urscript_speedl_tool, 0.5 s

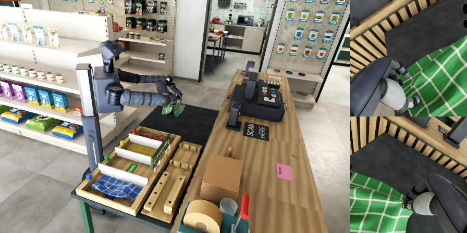R 29 844 1727, 9 98 17, 93 -2 -37, 0, tips 15 42 126, 17 55 127, 7 45 63, -10 43 56, -22 42 51. L 66 892 1884, -4 98 -18, -95 2 32, 29, tips 15 -17 124, 15 -77 126, 7 -44 74, -10 -40 66, -21 -39 59. Base. Camera 929, 3 49 87, 100 -5 0

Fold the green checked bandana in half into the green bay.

speedl(in_tool([0.000, 0.008, -0.006, 0.00, 0.00, 0.00]), a=5) # right
rq_move(255) # right
set_thumb([0.000, 0.000, 0.000]) # right
set_index([0.000, 0.000, 0.000]) # right
set_middle([0.000, 0.000, 0.000]) # right
set_ring([0.000, 0.000, 0.000]) # right
set_little([0.000, 0.000, 0.000]) # right
speedl(in_tool([0.001, -0.001, -0.003, 0.00, 0.00, 0.00]), a=5) # left
rq_move(180) # left
set_thumb([0.000, 0.000, 0.000]) # left
set_index([0.000, 0.003, 0.001]) # left
set_middle([0.000, 0.000, 0.000]) # left
set_ring([0.000, 0.000, 0.000]) # left
set_little([0.000, 0.000, 0.000]) # left
set_base([0.000, 0.000, 0.000])
